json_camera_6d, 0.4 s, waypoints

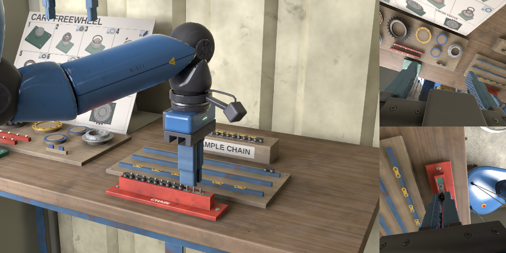R 2 85 895, 0 95 31, -46 28 -85, 10. L -265 -250 1165, 0 95 31, 95 10 -29, 94. Base. Camera 420, 0 -95 -31
{"right": {"position": [0.002, 0.085, 0.895], "rotation": [0.890, 0.142, -0.434, -0.456, 0.277, -0.845], "gripper": 0.010}, "left": {"position": [-0.265, -0.250, 1.165], "rotation": [0.301, -0.297, 0.906, 0.954, 0.096, -0.285], "gripper": 0.094}, "base": [0.000, 0.000, 0.000]}

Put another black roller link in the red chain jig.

{"right": {"position": [0.002, 0.094, 0.897], "rotation": [0.890, 0.141, -0.434, -0.456, 0.279, -0.845], "gripper": 0.006}, "left": {"position": [-0.265, -0.250, 1.164], "rotation": [0.301, -0.298, 0.906, 0.954, 0.096, -0.285], "gripper": 0.094}, "base": [0.000, 0.000, 0.000]}
